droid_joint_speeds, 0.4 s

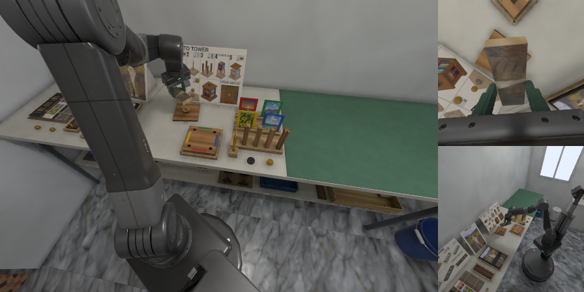R joints 45 33 77 8 53 141, 443 -434 192, 29 -12 -95, 18 98 -7, 48. Torso joints 464. Camera -122 -58 646, 38 -45 -80, -77 -64 0

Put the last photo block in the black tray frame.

[-0.40, 0.05, 0.04, 0.08, -0.05, -0.09, 0.64, 0.000]
